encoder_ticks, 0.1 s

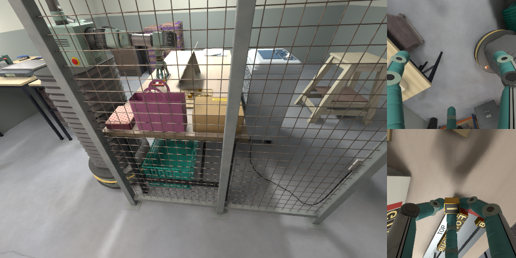R joints 73 83 -94 123 -130 88 110, 330 -419 72, 0 0 -100, 5 100 0, 18, tips 0 -20 146, 18 11 147, -9 6 144. L joints 91 -15 75 97 -45 -132 55, 468 413 270, 0 0 -100, 0 -100 0, 142, tips 0 82 147, 71 -41 147, -71 -41 147. Torso joints 356. Base. Camera -905 -906 579, 76 16 -63, 17 -98 -5
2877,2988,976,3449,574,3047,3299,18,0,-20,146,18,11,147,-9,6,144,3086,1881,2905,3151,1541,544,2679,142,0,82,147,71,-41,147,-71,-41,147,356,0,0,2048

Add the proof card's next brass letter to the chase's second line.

2889,2855,984,3441,544,3097,3576,4,0,-3,138,-1,-8,134,3,-1,137,3086,1881,2904,3152,1541,543,2679,142,0,82,147,71,-41,147,-71,-41,147,356,0,0,2048
